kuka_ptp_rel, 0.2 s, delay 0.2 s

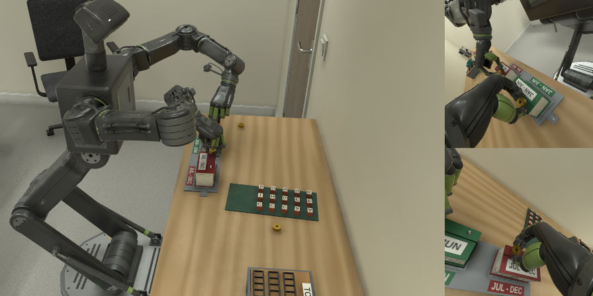R joints 106 25 -102 130 61 -94 116, 401 -55 94, 7 0 -100, 98 -17 7, 16, tips 14 30 124, 23 62 125, 6 60 125, -10 43 56, -22 41 51. L joints 103 51 -104 102 136 -67 -70, 402 138 95, -3 -7 -100, 33 94 -8, 16, tips 16 -30 124, 24 -61 125, 6 -63 125, -10 -43 56, -22 -42 51. Torso joints 358. Base. Camera 469 -1238 880, -2 84 -55, 100 5 3

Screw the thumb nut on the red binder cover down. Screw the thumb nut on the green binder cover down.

R: PTP_REL {A1 3.64, A2 -7.04, A3 -4.27, A4 -10.22, A5 14.97, A6 -1.94, A7 15.38}
R: GRIP(1.6)
L: PTP_REL {A1 -0.79, A2 -7.90, A3 0.75, A4 -6.41, A5 -1.58, A6 -13.37, A7 -15.58}
L: GRIP(1.5)
SET_torso({t1 -1.2})
